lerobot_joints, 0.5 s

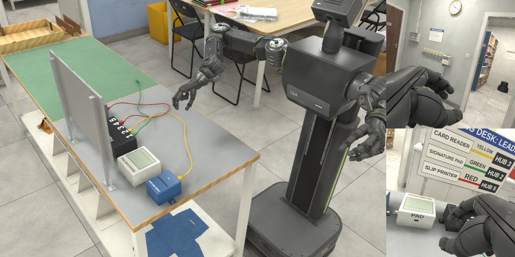R joints 68 87 -73 136 36 -59 96, 482 -299 183, 36 25 -90, 88 -42 24, 27, tips 13 33 104, 18 73 105, 3 73 106, -9 32 49, -18 32 45. L joints -13 86 40 138 39 -67 120, 487 339 398, 81 -35 -46, -52 -79 -32, 28, tips 13 -33 105, 18 -73 105, 3 -73 105, -8 -32 49, -18 -32 46. Torso joints 676. Base. Camera 1151 599 912, -50 -63 -60, -79 62 1
{"right_j1.pos": 68.4, "right_j2.pos": 86.8, "right_j3.pos": -72.9, "right_j4.pos": 136.0, "right_j5.pos": 36.2, "right_j6.pos": -58.9, "right_j7.pos": 95.7, "right_grip.pos": 34, "right_thumb_x.pos": 12.9, "right_thumb_y.pos": 33.4, "right_thumb_z.pos": 104.0, "right_index_x.pos": 17.9, "right_index_y.pos": 72.9, "right_index_z.pos": 105.3, "right_middle_x.pos": 3.1, "right_middle_y.pos": 73.3, "right_middle_z.pos": 105.6, "right_ring_x.pos": -8.6, "right_ring_y.pos": 31.5, "right_ring_z.pos": 49.3, "right_little_x.pos": -17.8, "right_little_y.pos": 32.1, "right_little_z.pos": 45.2, "left_j1.pos": -13.0, "left_j2.pos": 86.5, "left_j3.pos": 39.6, "left_j4.pos": 138.0, "left_j5.pos": 39.1, "left_j6.pos": -67.3, "left_j7.pos": 120.4, "left_grip.pos": 34, "left_thumb_x.pos": 12.8, "left_thumb_y.pos": -32.7, "left_thumb_z.pos": 104.7, "left_index_x.pos": 17.5, "left_index_y.pos": -73.0, "left_index_z.pos": 105.1, "left_middle_x.pos": 3.4, "left_middle_y.pos": -73.2, "left_middle_z.pos": 105.4, "left_ring_x.pos": -8.4, "left_ring_y.pos": -31.9, "left_ring_z.pos": 49.4, "left_little_x.pos": -17.9, "left_little_y.pos": -31.9, "left_little_z.pos": 45.7, "t1.pos": 676.3, "forward.pos": 0.0, "left.pos": 0.0, "turn_left.pos": 0.0}

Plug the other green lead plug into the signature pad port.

{"right_j1.pos": 68.4, "right_j2.pos": 87.0, "right_j3.pos": -72.9, "right_j4.pos": 136.0, "right_j5.pos": 36.2, "right_j6.pos": -58.7, "right_j7.pos": 95.7, "right_grip.pos": 34, "right_thumb_x.pos": 12.8, "right_thumb_y.pos": 33.8, "right_thumb_z.pos": 104.2, "right_index_x.pos": 17.9, "right_index_y.pos": 73.0, "right_index_z.pos": 105.6, "right_middle_x.pos": 3.1, "right_middle_y.pos": 73.1, "right_middle_z.pos": 105.6, "right_ring_x.pos": -8.0, "right_ring_y.pos": 31.7, "right_ring_z.pos": 49.3, "right_little_x.pos": -17.1, "right_little_y.pos": 32.1, "right_little_z.pos": 45.5, "left_j1.pos": -12.9, "left_j2.pos": 86.5, "left_j3.pos": 39.6, "left_j4.pos": 138.2, "left_j5.pos": 39.1, "left_j6.pos": -67.5, "left_j7.pos": 120.5, "left_grip.pos": 34, "left_thumb_x.pos": 12.8, "left_thumb_y.pos": -32.6, "left_thumb_z.pos": 104.6, "left_index_x.pos": 17.6, "left_index_y.pos": -73.0, "left_index_z.pos": 105.0, "left_middle_x.pos": 3.3, "left_middle_y.pos": -73.7, "left_middle_z.pos": 105.8, "left_ring_x.pos": -8.5, "left_ring_y.pos": -31.9, "left_ring_z.pos": 49.5, "left_little_x.pos": -17.4, "left_little_y.pos": -32.0, "left_little_z.pos": 45.5, "t1.pos": 676.3, "forward.pos": -12.2, "left.pos": -43.4, "turn_left.pos": 0.0}
